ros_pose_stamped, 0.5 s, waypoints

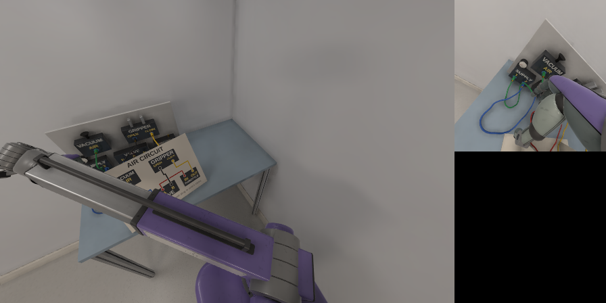R 612 583 237, -9 -4 -99, 100 -1 -9, 46, tips 15 3 122, 15 91 121, 7 37 87, -8 32 78, -18 32 71. Base. Camera 31 144 775, 65 -26 -72, -37 -93 0
pose: {position: {x: 0.6120, y: 0.5832, z: 0.2371}, orientation: {x: -0.708, y: -0.704, z: 0.049, w: 0.018}}
gripper: {position: 0.0459}
thumb: {thumb_x: 0.0148, thumb_y: 0.0028, thumb_z: 0.1218}
index: {index_x: 0.0149, index_y: 0.0906, index_z: 0.1213}
middle: {middle_x: 0.0067, middle_y: 0.0368, middle_z: 0.0869}
ring: {ring_x: -0.0084, ring_y: 0.0315, ring_z: 0.0783}
little: {little_x: -0.0184, little_y: 0.0321, little_z: 0.0709}
base: {forward: 0.0000, left: 0.0000, turn_left: 0.000}

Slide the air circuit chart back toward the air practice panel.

pose: {position: {x: 0.5967, y: 0.5897, z: 0.1575}, orientation: {x: -0.671, y: -0.740, z: 0.052, w: 0.002}}
gripper: {position: 0.0190}
thumb: {thumb_x: 0.0168, thumb_y: 0.0217, thumb_z: 0.1042}
index: {index_x: 0.0170, index_y: 0.0707, index_z: 0.1050}
middle: {middle_x: 0.0067, middle_y: 0.0367, middle_z: 0.0868}
ring: {ring_x: -0.0084, ring_y: 0.0315, ring_z: 0.0778}
little: {little_x: -0.0176, little_y: 0.0322, little_z: 0.0718}
